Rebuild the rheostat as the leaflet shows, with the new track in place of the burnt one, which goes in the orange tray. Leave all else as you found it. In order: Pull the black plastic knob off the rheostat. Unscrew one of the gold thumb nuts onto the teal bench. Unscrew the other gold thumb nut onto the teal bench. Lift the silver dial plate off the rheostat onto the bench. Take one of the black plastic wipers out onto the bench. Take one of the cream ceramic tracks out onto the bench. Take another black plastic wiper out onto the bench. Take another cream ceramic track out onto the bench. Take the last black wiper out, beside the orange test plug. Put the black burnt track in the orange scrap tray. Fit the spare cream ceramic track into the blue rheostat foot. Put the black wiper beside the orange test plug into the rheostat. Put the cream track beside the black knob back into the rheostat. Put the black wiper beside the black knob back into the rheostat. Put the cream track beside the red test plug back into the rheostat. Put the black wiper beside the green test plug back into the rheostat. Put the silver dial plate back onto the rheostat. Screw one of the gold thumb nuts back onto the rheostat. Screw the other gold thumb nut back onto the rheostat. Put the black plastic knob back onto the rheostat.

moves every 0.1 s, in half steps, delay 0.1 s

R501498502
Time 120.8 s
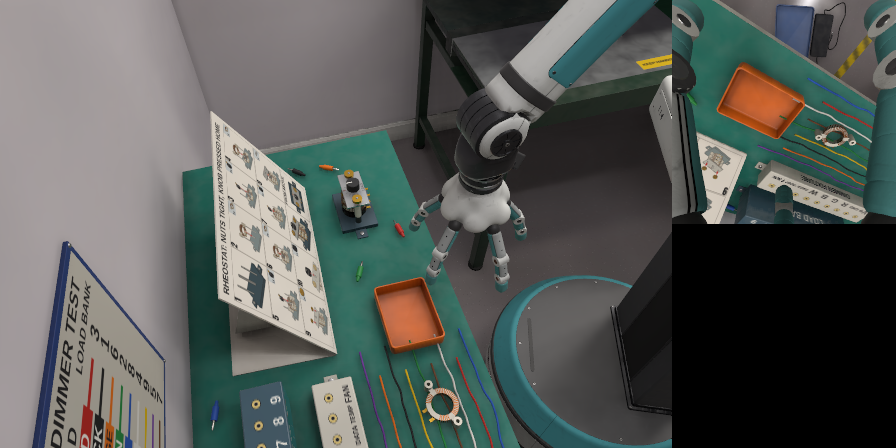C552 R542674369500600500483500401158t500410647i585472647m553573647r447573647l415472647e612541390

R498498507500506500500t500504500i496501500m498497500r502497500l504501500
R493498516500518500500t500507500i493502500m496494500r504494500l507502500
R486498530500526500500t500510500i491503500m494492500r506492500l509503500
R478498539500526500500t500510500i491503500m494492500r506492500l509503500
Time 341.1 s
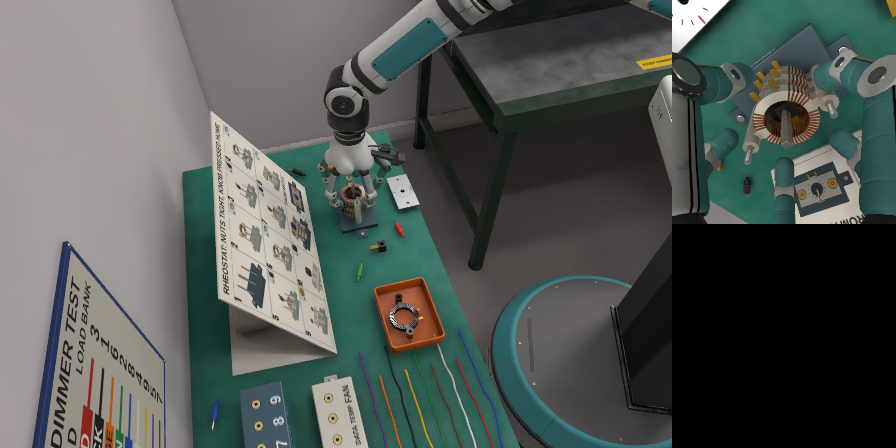C552 R496702429501600501402501479078t500453647i545485646m528538647r473539647l455485646e577576415

R501464502
R503476500
hold
hold
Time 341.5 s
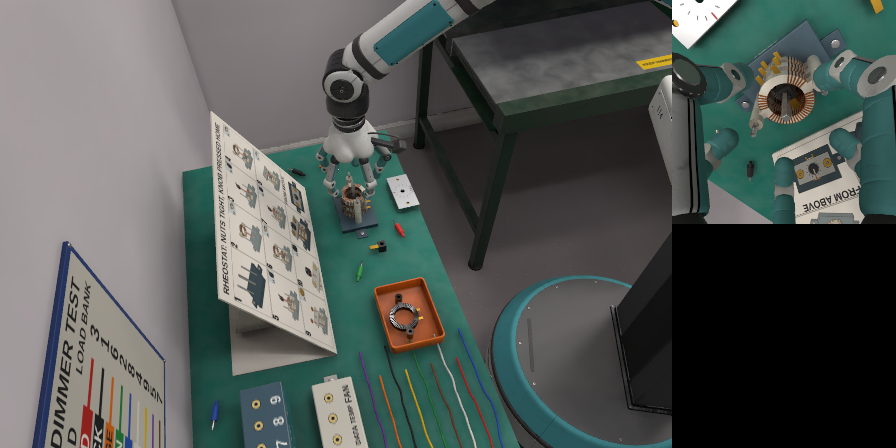C552 R496696429501600501402501479078t500453647i545485646m528538647r473539647l455485646e578574415

hold
R508488488t500503500i497501500m498497500r502497500l503501500
R517478470t500507500i494502500m496494500r504494500l506502500
R530478448498500501500t500510500i491503500m494491500r505492500l509503500
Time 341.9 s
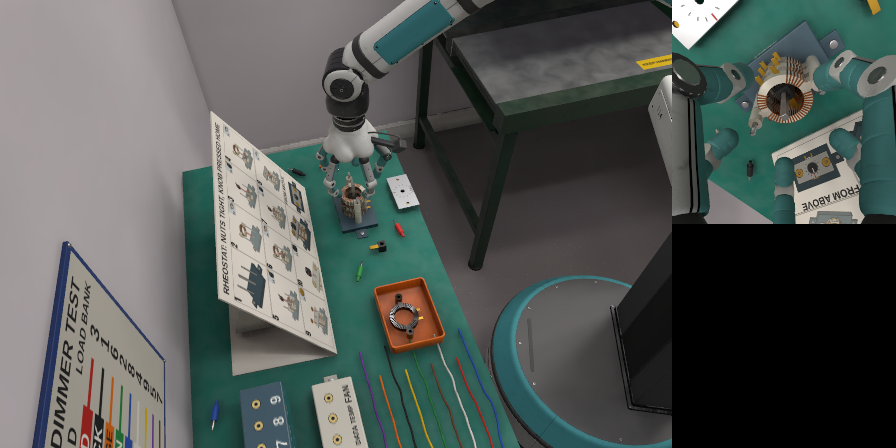C552 R497695428501600500402501479077t500454647i544486646m527538647r473538647l456485646e579573414

R539488427t500511500i489504500m493490500r506491500l511504500
R544504418t500511500i489504500m493490500r507490500l511504500
R542518419t500511500i489504500m493490500r507490500l511504500
R533538437t500511500i489504500r507490500l511504500
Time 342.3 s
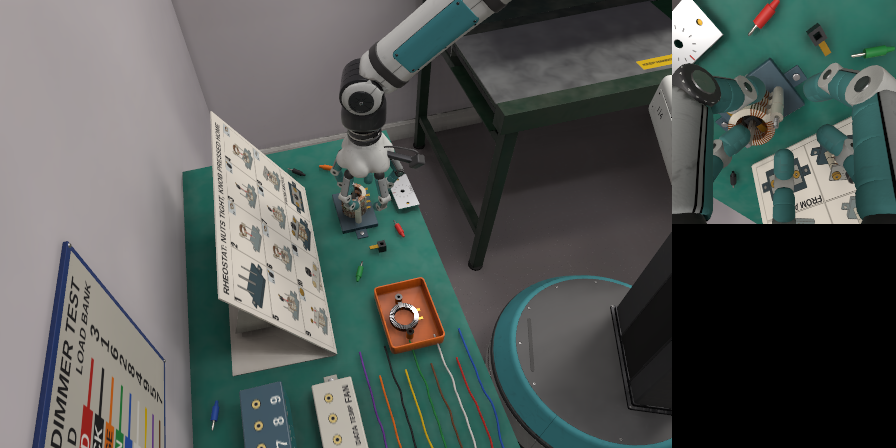C552 R504693413500600500402500479053t500466647i533489647m520528647r479528647l467489647e583565407

R521552460t500505500i495501500m496495500r503496500l505501500
R513552481t500504500i495501500m497496500r503496500l505501500
R508538494498498501500t500503499i495501498m496495498r503496498l505501498
R504518499t500501500i499501500m499498500r501498500l501501500
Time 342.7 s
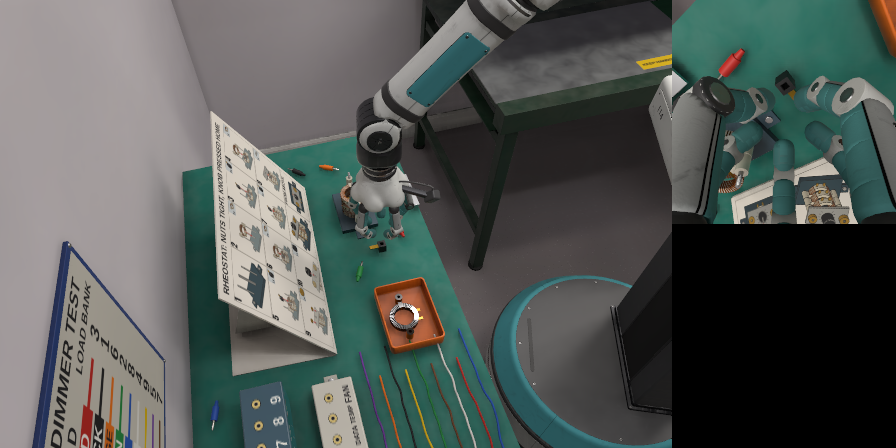C552 R509703403501600500402501479034t500475647i524492647m515520647r485521647l476492647e581568402

Ri499500500l501501500
Ri500500501l500500501
R501498502m500501500
R501502502
R504516502
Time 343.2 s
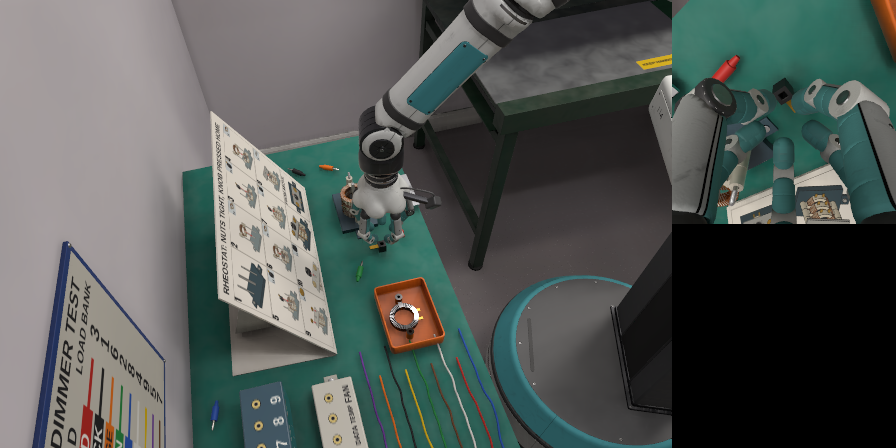C552 R509706402500600500402500478030t500477647i522493647m514518647r486519647l478493647e580569402

R504532502
R503538503500502500500
R501538502
R501530502
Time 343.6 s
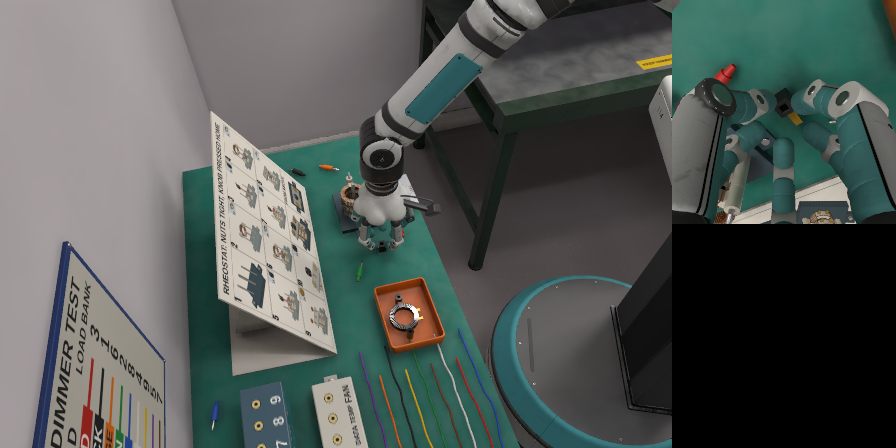C552 R509712403500600500402500479030t500477647i522493647m513519647r486519647l478493647e577573402

R503520500
R503508500
hold
hold
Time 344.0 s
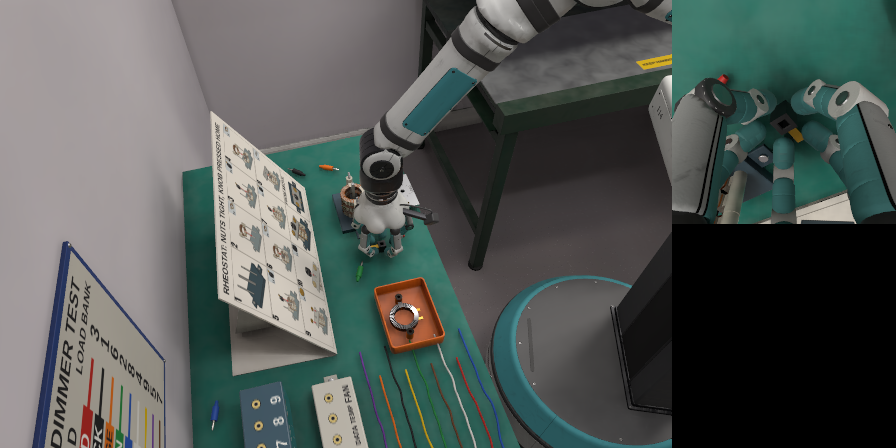C552 R509717402500600500402500479030t500477647i522493647m513519647r486519647l478493647e575576402

R501498502t500502500i498501500m499498500r502498500l502501500
Rt500505500i495502500m497495500r504496500l505502500
Rt500505500i495502500r504496500l505502500
Rt500505500i494502500m497495500r503495500l506502500
Rt500505500i494502500m496495500r503495500l506502500
